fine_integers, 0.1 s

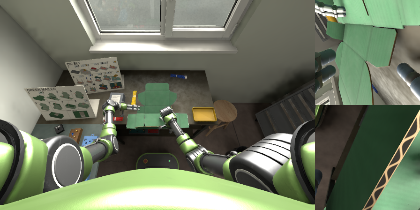R 408 -75 744, 21 10 -97, 82 52 23, 126, tips 0 -69 147, 12 80 143, -12 79 144. L 541 177 809, 11 -91 -41, 44 41 -80, 79, tips 0 48 146, 12 -48 147, -12 -49 147. Base. Head 0 62. Camera 95 1 1700, 47 0 -88, 0 -100 0
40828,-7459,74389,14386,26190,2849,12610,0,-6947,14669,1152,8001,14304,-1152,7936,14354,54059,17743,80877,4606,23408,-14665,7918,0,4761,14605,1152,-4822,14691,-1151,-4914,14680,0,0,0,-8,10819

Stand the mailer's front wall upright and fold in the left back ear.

40710,-7422,73603,14431,26528,2241,11494,0,-6147,14869,1152,6801,14804,-1151,6736,14854,54026,15767,80918,4662,23363,-14717,8770,0,5317,14549,1152,-5242,14636,-1151,-5183,14629,15,-10,-2,0,10819
